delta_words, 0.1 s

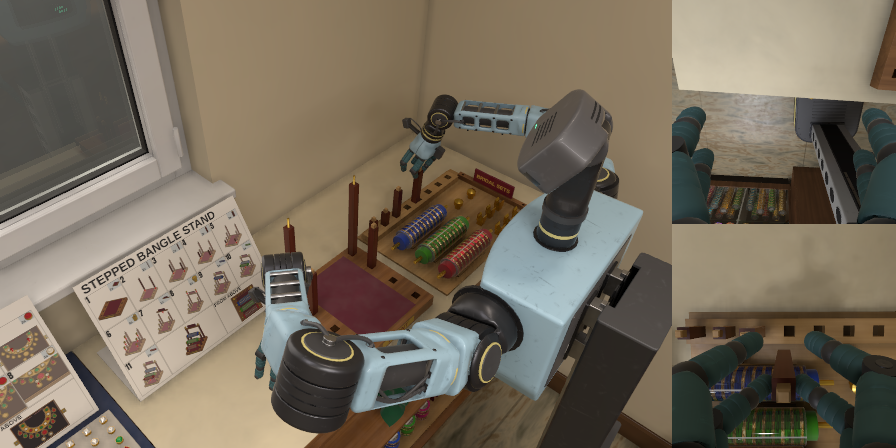R 219 987 1344, -22 95 22, 69 -1 73, 30, tips 19 -23 131, 19 23 131, -19 14 129, -19 -15 129. L -84 919 664, 0 100 0, 65 0 76, 112, tips 19 66 131, 19 -66 131, -19 -66 131, -19 66 131. Base. Camera 1174, 0 66 75, 100 0 0

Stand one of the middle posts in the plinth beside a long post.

R right 4 up 11 near 66 tipnear 1 open 1t500500500i500500500m500489495r500511495 L up 1 tipaway 0
